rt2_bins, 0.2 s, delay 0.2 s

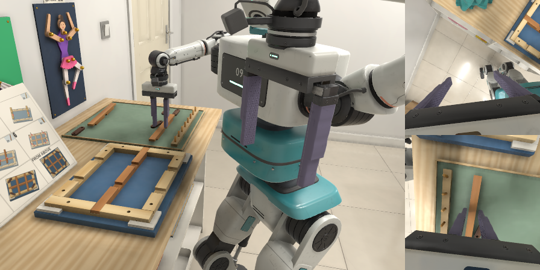R 194 -475 46, 0 0 -100, 78 -63 0, 35. L 300 322 313, 0 0 -100, 0 -100 0, 128. Base. Camera 602 649 537, -43 -80 -41, -89 46 3

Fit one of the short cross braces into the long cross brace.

0 128 128 121 128 128 128 185 128 128 128 128 128 128 0 128 128 128
